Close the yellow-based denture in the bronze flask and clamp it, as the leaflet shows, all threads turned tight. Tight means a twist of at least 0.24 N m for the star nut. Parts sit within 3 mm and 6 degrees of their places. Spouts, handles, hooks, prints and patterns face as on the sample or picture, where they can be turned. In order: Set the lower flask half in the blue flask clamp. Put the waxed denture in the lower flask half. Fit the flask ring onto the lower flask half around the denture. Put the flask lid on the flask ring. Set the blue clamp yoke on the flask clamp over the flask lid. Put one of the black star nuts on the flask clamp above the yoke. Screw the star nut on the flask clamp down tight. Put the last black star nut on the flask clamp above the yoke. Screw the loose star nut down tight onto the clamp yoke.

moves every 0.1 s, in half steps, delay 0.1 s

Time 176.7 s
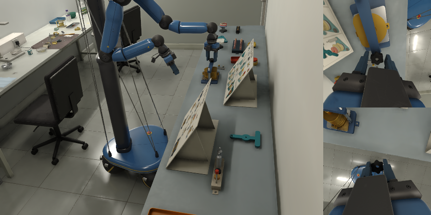C533 R504705663542591500510495401034e401667663 L567719727500600500422500563048e492652752

L498466501
L498478501
hold
L500498500
hold
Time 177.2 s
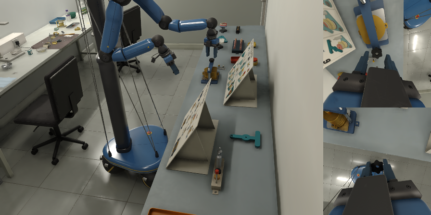C533 R504705663542591500510495401034e401667663 L567711727500600500422500563048e491652752

hold
R525500516500498500500 L486498509499488496500
R555502533502494499500 L471496520496478495500
R574506543503492501500 L461498528493472494500
R583506550503492501500 L458498531493470494500
R588504552502492499500 L454498532493468494500
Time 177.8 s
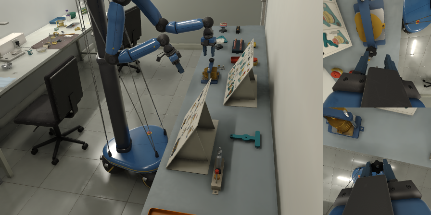C533 R514706669542591502513496401034e412671661 L561711730503600497414504551048e483659756

R587504550502492499500 L454496532493466494500
R586504551503492501500 L454496532493466494500
R586504551503492501500 L456496530493468494500
R586504551504492499500 L454496530493468494500
R585504549504492499500 L454496532493468494500
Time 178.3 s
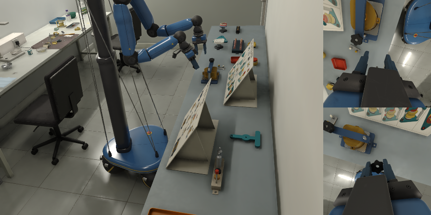C533 R539708683541591507521498402034e439674664 L549710739512599493403513521048e467668763

R582504546502492499500 L457496533493468494500
R572508543502494499500 L457496533493468494500
R545514528502496499500 L454496532493468494500
R519520512 L454496532493466492500
R505514502 L454496532493466492500
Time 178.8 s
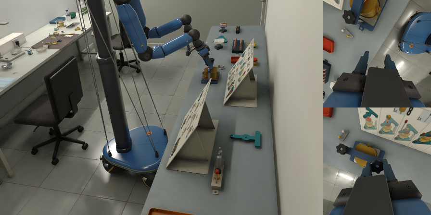C533 R559710695540591511527500404034e459671669 L537709748520598491402519490048e449673768

L452494531493468494500
R497500499 L454494532493468494500
L457496533493468494500
L457498533493468494500
L455496534493468494500
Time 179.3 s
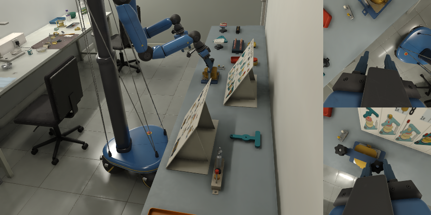C533 R559712695541591511527500404034e459671669 L524707757529595492412524458048e431674771

L455494534493468494500
L454494532493468492500
L453496533493466494500
L455496534493468494500
R500500500 L457496533495468493500
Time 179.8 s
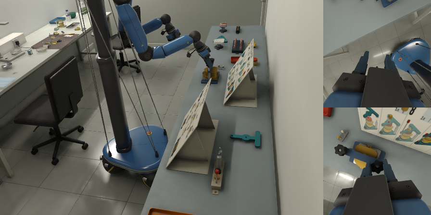C533 R559712695541591511527500404034e459671669 L512706767537593496431525432048e413671772

L460496530495470493500
L470496522496478495500
L479498517497486497500
L488500509497492499500
hold
